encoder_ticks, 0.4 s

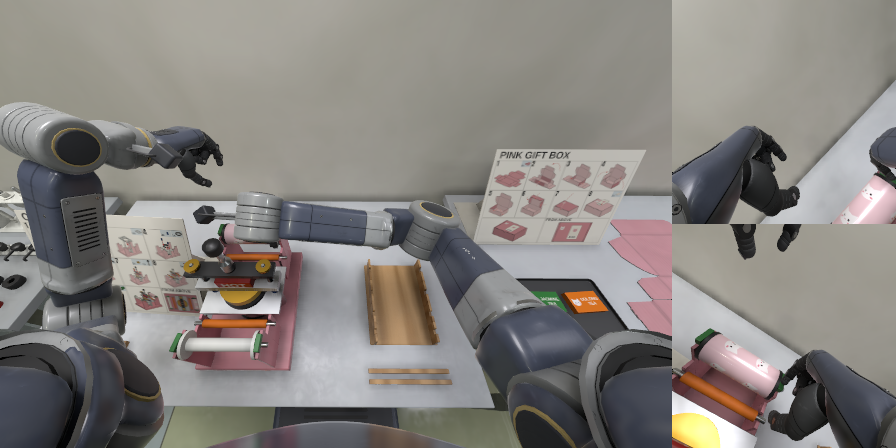R joints -12 70 -73 89 31 -101 88, 432 150 954, 0 10 -99, 100 -1 0, 25, tips 15 19 124, 15 75 126, 7 43 74, -10 40 66, -22 38 59. L joints 55 60 -36 112 56 -95 8, 500 271 1097, 25 -7 -97, -93 25 -26, 25, tips 15 -19 124, 15 -75 126, 6 -43 74, -10 -40 66, -21 -39 59. Torso joints 559. Base. Head 0 52. Camera 108 2 1414, 61 0 -79, 0 -100 0
1914,2846,1217,3059,2397,902,3051,25,15,19,124,15,75,126,7,43,74,-10,40,66,-22,38,59,2672,2727,1634,3325,2690,964,2141,25,15,-19,124,15,-75,126,6,-43,74,-10,-40,66,-21,-39,59,559,0,0,2048,2048,2640

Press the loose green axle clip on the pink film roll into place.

1919,2838,1198,3051,2396,923,3059,25,14,19,124,15,75,126,7,43,74,-10,40,65,-21,38,59,2671,2729,1634,3321,2690,965,2139,25,15,-19,124,15,-75,126,6,-44,74,-10,-40,65,-21,-39,60,559,0,0,2048,2046,2639
